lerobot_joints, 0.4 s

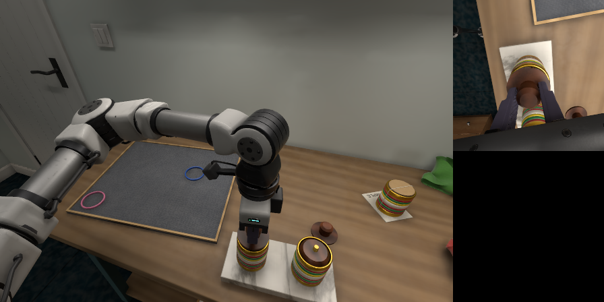R joints -16 98 76 117 77 99 157, 551 -287 138, 0 0 -100, 98 18 0, 31. Torso joints 581. Base. Camera 285 -335 538, 75 29 -60, 34 -94 -2
{"j1.pos": -16.5, "j2.pos": 97.5, "j3.pos": 76.0, "j4.pos": 116.5, "j5.pos": 77.0, "j6.pos": 98.8, "j7.pos": 157.4, "grip.pos": 28, "t1.pos": 580.8, "forward.pos": 0.0, "left.pos": 0.0, "turn_left.pos": 0.0}

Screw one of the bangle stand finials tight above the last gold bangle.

{"j1.pos": -16.1, "j2.pos": 97.4, "j3.pos": 76.1, "j4.pos": 116.3, "j5.pos": 77.2, "j6.pos": 99.2, "j7.pos": 160.5, "grip.pos": 42, "t1.pos": 580.9, "forward.pos": 0.0, "left.pos": 0.0, "turn_left.pos": 0.0}
